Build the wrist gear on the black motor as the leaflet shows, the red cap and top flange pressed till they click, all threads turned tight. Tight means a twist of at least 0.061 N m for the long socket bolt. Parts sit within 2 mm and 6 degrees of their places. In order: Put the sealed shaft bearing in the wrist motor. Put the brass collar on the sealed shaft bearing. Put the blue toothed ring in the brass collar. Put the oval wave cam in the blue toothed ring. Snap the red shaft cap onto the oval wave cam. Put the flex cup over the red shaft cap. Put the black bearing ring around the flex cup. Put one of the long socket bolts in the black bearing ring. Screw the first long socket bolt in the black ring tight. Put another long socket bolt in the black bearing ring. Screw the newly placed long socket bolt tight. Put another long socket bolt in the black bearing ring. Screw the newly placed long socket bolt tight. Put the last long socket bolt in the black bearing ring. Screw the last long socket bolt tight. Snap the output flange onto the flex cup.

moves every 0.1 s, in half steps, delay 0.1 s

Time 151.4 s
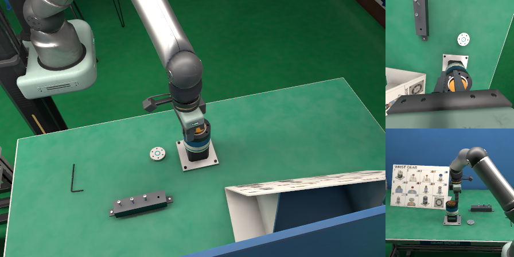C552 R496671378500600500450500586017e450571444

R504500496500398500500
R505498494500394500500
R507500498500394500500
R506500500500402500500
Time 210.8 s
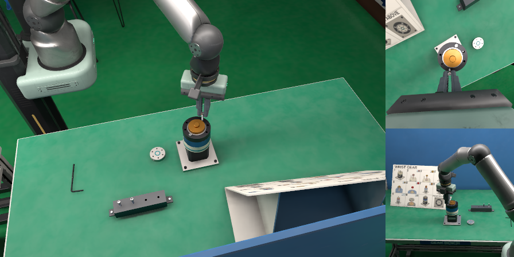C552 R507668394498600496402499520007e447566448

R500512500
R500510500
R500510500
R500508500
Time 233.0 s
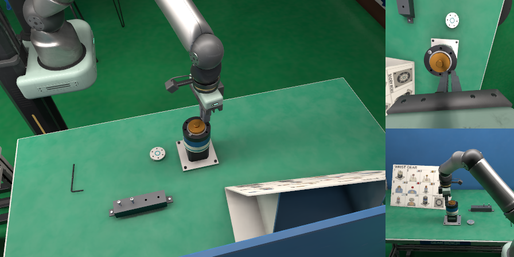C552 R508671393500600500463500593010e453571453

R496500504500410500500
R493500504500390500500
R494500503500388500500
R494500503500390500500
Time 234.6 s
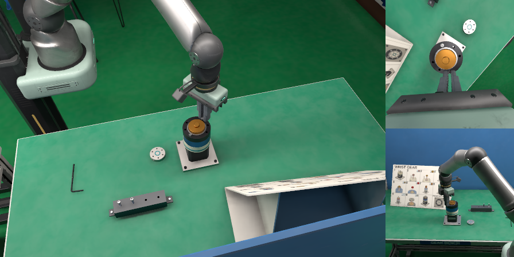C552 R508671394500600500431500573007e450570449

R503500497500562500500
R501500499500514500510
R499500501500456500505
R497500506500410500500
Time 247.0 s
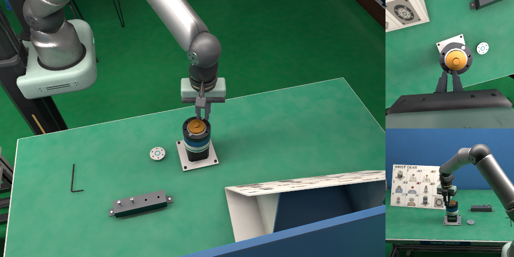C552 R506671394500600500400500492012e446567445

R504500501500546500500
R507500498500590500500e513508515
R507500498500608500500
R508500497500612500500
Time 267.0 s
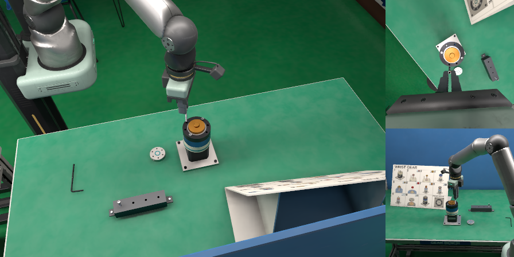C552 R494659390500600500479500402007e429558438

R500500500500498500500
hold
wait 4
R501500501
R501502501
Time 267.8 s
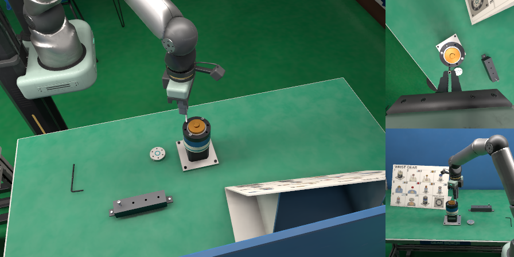C552 R494659390500600500480500402007e429558438

R500504500
R499506501
R499508501
R500510500e498504490
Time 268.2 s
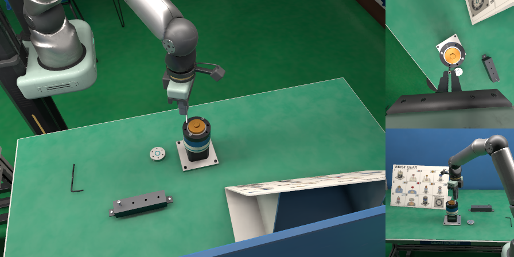C552 R494660390500600500480500402007e429558438

R500512500
R499512499
R500512500
R500512500
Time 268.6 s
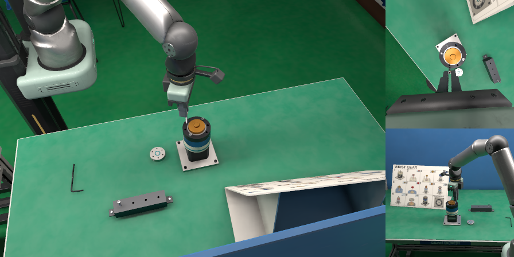C552 R494662390500600500480500402007e430559436

R500510500
R500510500
R500512500
R500512500
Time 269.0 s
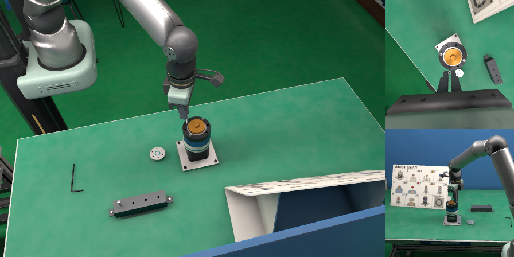C552 R494665390500600500480500402007e430560436

R500510500
R500510500
R500512500
R500512500
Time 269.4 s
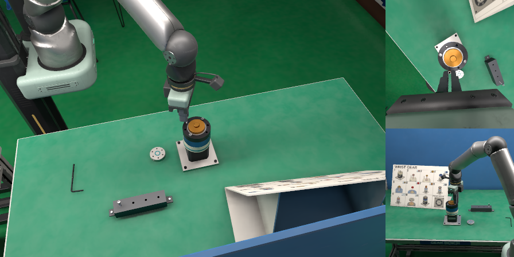C552 R494667390500600500480500402007e431561435

R500510500
R500510500
R500510500
hold
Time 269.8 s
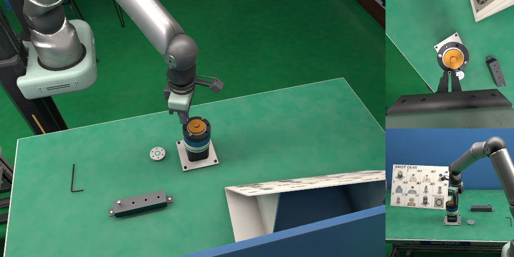C552 R494670390500600500480500402007e432561434

hold
R501500501500508500500
R502500504500548500500
R503500506500588500500
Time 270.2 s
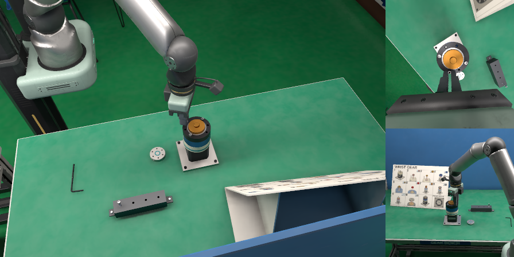C552 R494670390500600500477500403007e432562434

R504500504500606500500
R504500504501604499500
R504500501501564499500
R501500501500514500510
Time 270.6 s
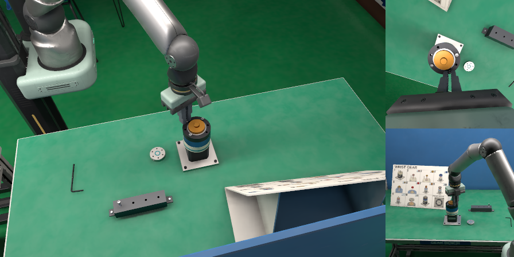C552 R494670391500600500418500443007e436562440

R499500499500462500505
R494500497500422500500
R493502496500404500500
R496504496500398500500
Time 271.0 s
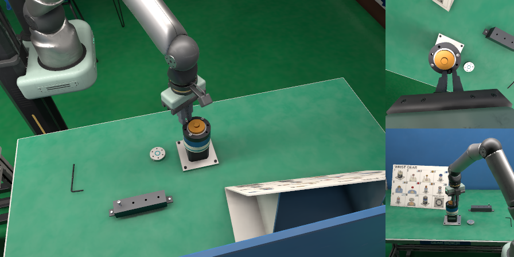C552 R494670391500600500432500427012e435562438

R497502494501398501500
R498500493501408501500
R501500496500444500500
R501500499500488500488
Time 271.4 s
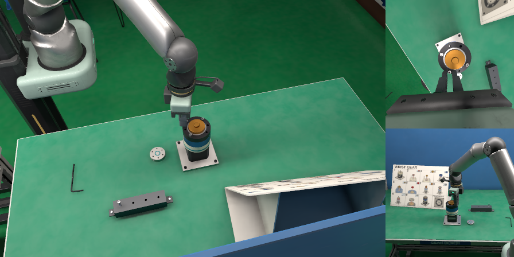C552 R493671390500600500501500400012e432562433

R500500503500546500500
R500500506500592500500
R502500507500608500500
R503500506500610500500
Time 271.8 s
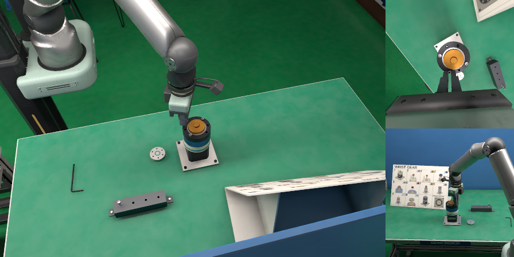C552 R493671390500600500473500404007e433562435

R504500504500612500500
R504500504500604500500
R503500503500562500500e507500510
R500500500500512500510
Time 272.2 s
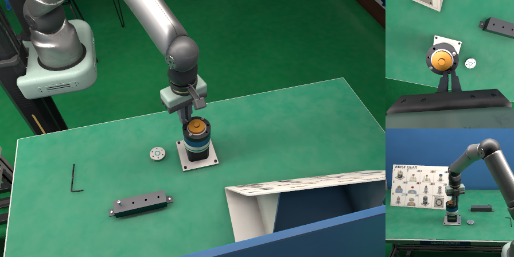C552 R494671391500600501410500456007e438562441

R497500497500456500505
R496500499500410500500
R494500495500392500500
R496500493500388500500
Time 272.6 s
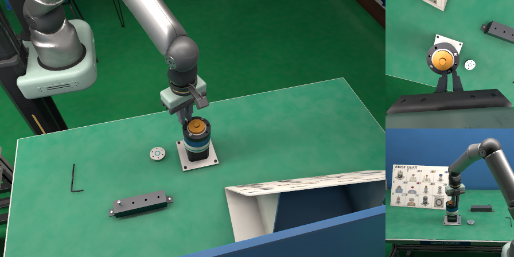C552 R494671391500600500425500433012e436562439

R498500493500388500500
R500500494500398500500
R500500497500436500500
R500500500500486500488
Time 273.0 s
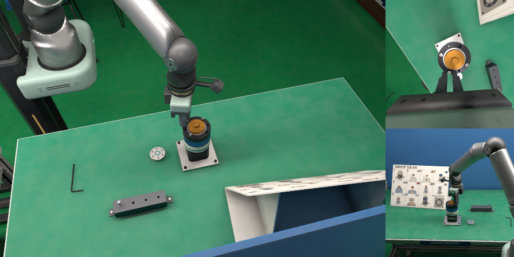C552 R493671390500600500500500400012e432562433

R500500503500546500500
R500500506500592500500
R502500507500608500500
R503500506500610500500
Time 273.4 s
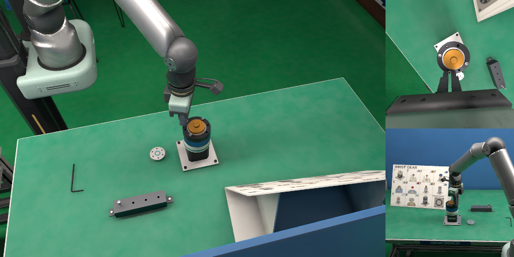C552 R493671390500600500473500404007e433562435

R504500504500610500500
R504500504500604500500
R504500501500564500500
R500500500500514500510
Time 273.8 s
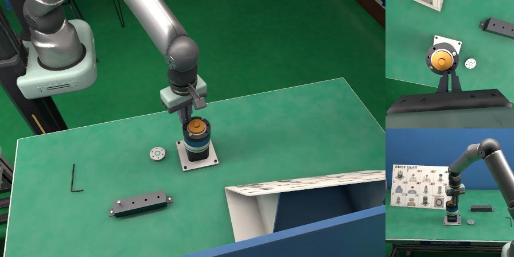C552 R494671391500600500411500455007e438562441

R497500497500456500505
R496500496500410500500e478496474
R496500496500390500500
R494500495500388500500
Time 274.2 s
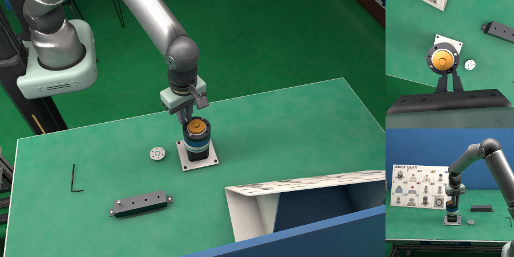C552 R494671391500600500425500433012e436562439

R497500494500388500500
R498500493500396500500
R501500496500438500500
R500500500500488500488
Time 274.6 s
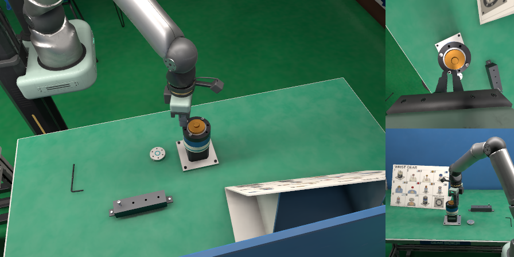C552 R493671390500600500500500400012e432562433

R502500504500544500500
R500500506500590500500
R502500507500608500500
R503500506500612500500
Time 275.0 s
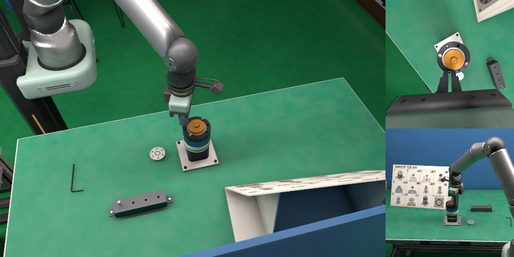C552 R493671390500600500474500404007e433562435

R504500504500612500500
R504500504500604500500
R503500503500564500500
R500500500500514500510
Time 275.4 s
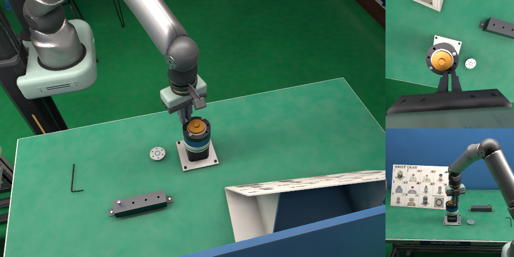C552 R494671391500600500410500455007e438562441

R497500497500454500505
R494500497500408500500
R496500496500392500500
R497500494500390500500e475500468
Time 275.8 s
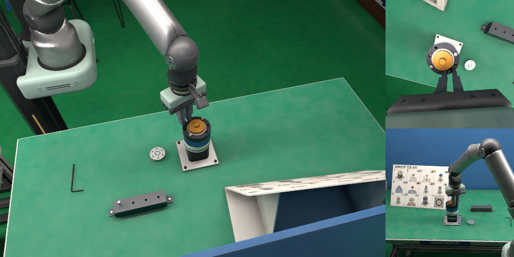C552 R494671391500600500426500433012e436562439

R498500493500388500500
R498498493500396500500
R500498497500436500500
R499500499500488500488
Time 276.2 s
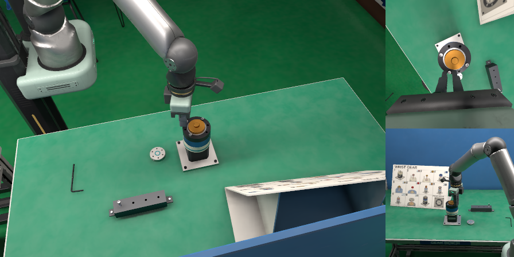C552 R493671390500600500500500400012e432562433

R500500503500546500500
R502500507500592500500
R502500507500608500500
R504500507500610500500
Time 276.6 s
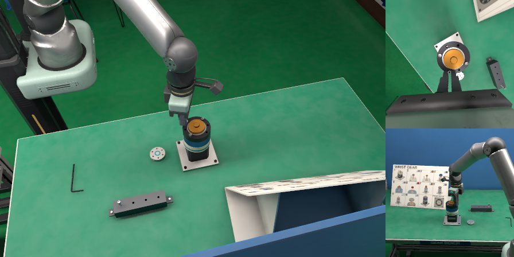C552 R493671390500600500473500404007e433562435

R504500504500612500500
R506500503500604500500
R504500501500562500500
R500500500500520500500
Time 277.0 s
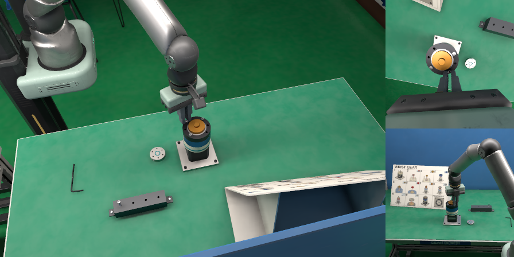C552 R494671391500600500410500456007e437562441

hold
hold
R497500497500452500510
R496500496500404500505
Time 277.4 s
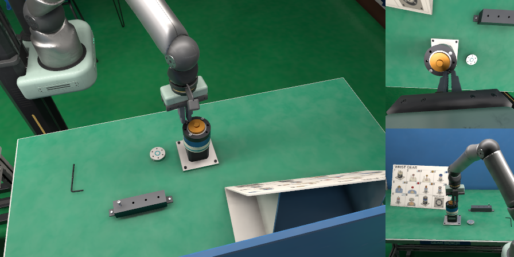C552 R495671392500600500407500464007e438562441

R494500495500390500500
R496500496500390500500
R497500494500390500500
R498500493500398500500
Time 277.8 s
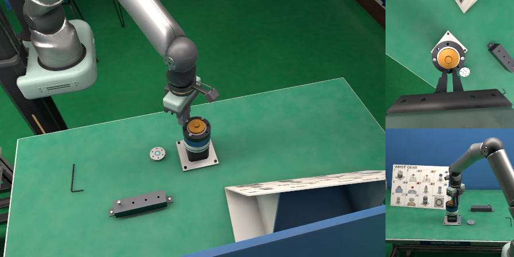C552 R493671390500600500460500408012e434562436

R501500496500436500500
R501500499500486500488
R502500504500546500500e503498506
R500500506500592500500
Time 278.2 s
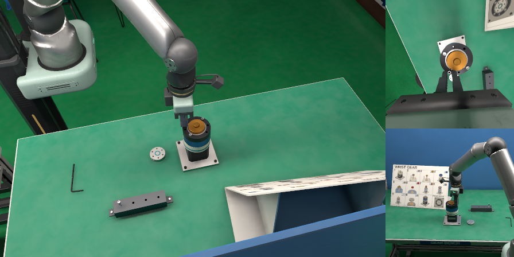C552 R493671390500600500507500400007e432562433

R502500507500608500500
R503500506500610500500
R504500504500612500500
R504500504500604500500
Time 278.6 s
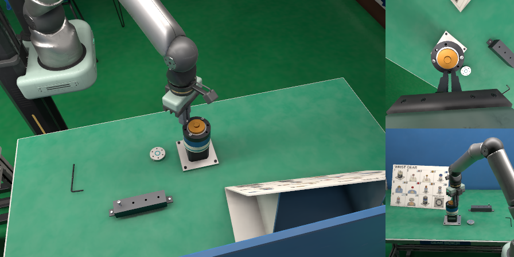C552 R494671391500600500435500424007e435562438

R503500503500562500500
R500500500500512500510
R497500497500456500505
R496500496500410500500
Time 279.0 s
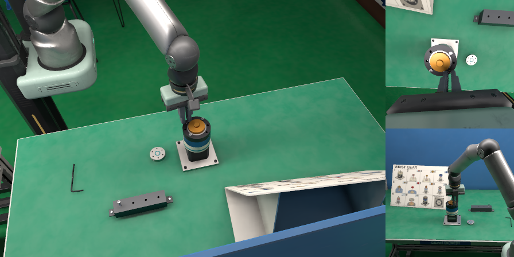C552 R495671391500600500408500462007e438562441

R494500495500392500500
R496500496500388500500
R497500494500388500500
R498500493500396500500
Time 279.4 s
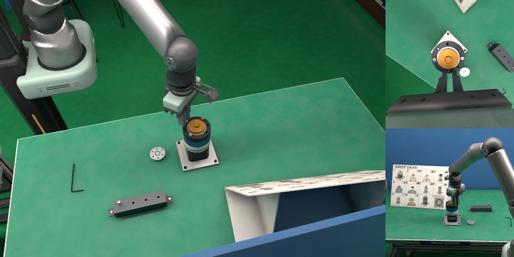C552 R493671390500600500460500408012e434562436

R500500494500436500500
R500500500500488500488
R502500504500546500500
R502500507500590500500
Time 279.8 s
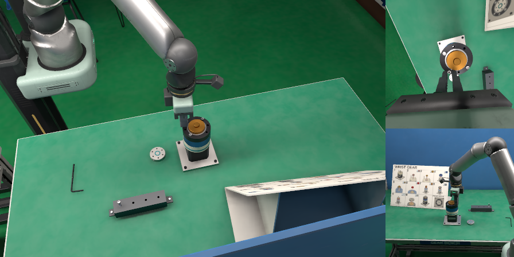C552 R493671390500600500507500400007e432562432

R504500507500608500500
R504500507500612500500
R506500505500612500500
R506500503500604500500e515502519
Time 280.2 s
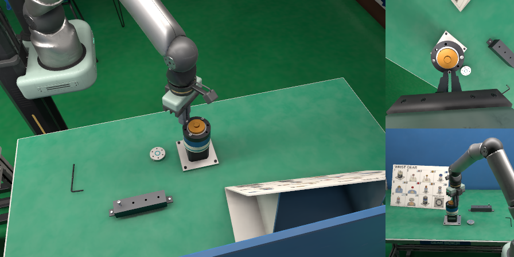C552 R494671391500600500435500424007e436562438

R504500501500564500500
R501500499500512500510
R497500497500454500505
R494500497500410500500
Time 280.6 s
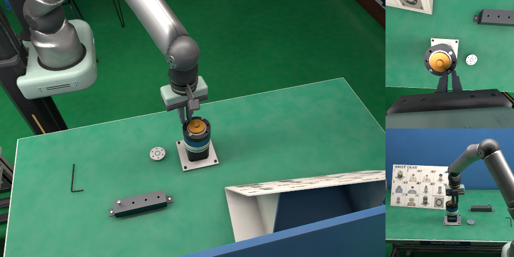C552 R495671391500600500408500462017e438562441

R494500495500392500500
R496500493500388500500
R498500493500390500500
R498500493500396500500
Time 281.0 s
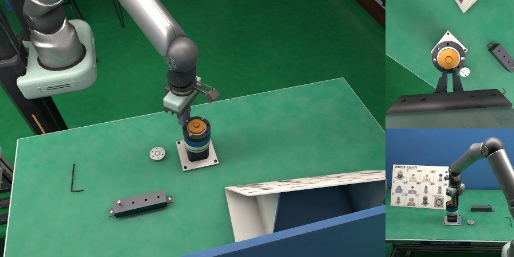C552 R493671390500600500470500405012e433562434

R498500496500436500500
R500500500500486500488
R502500504500546500500
R502500507500592500500
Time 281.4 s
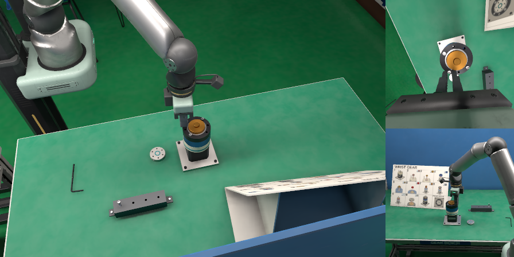C552 R493671390500600500507500400007e431562432

R503500506500608500500
R504500507500610500500
R506500505500612500500
R506500503500604500500
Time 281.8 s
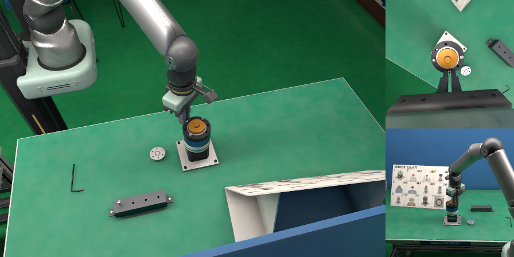C552 R494671391500600500436500423007e435562438

R504500501500564500500
R501500499499514499510
R497500497499454499505
R496500496500408500500
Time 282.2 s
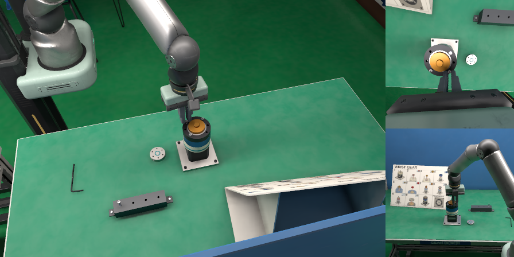C552 R495671392500600500407500462009e438562442

R494500495501392501500e475498465
R496500496500390500500
R496500493500388500500
R500500494500396500500
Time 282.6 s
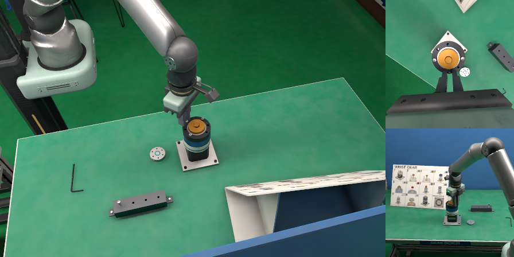C552 R494671390500600500460500408012e433562435

R500500494500438500500
R500500500500488500488
R502500504500544500500
R502500507500590500500
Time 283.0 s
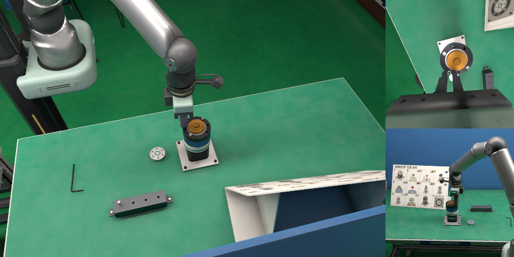C552 R493671390500600500507500400007e431562432

R502500507500608500500
R504500507500612500500
R506500505500612500500
R506500503500602500500
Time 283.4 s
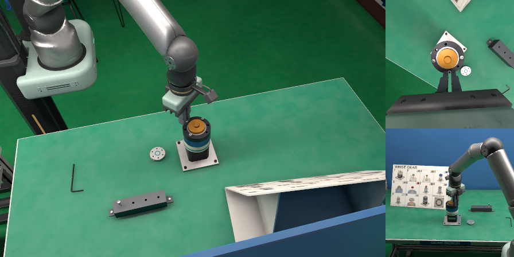C552 R494671391500600500435500424007e435562438

R504500501500562500500
R500500500500514500510
R497500497500456500505
R496500496500410500500
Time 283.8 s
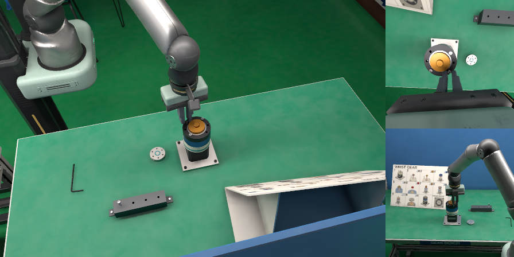C552 R495671392500600500408500462017e438562441

R494500495501392499500
R494500495501388499500
R497500494500388500500
R500500494500396500500
